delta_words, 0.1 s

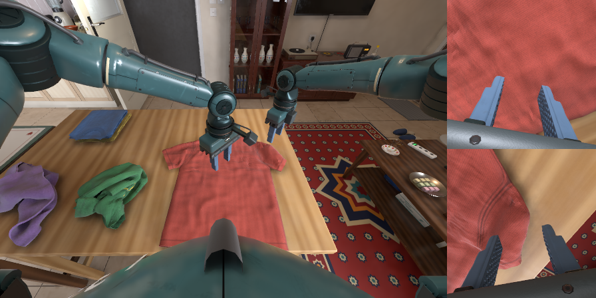R 190 396 467, 0 100 1, 69 -1 73, 50. L -8 386 332, 0 100 1, -69 1 -72, 42. Base. Head 0 45. Camera 1280, 0 71 71, 100 0 0

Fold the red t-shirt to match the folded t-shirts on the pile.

R right 5 near 6 cw 7 L right 25 down 2 near 29 cw 7 B500500500
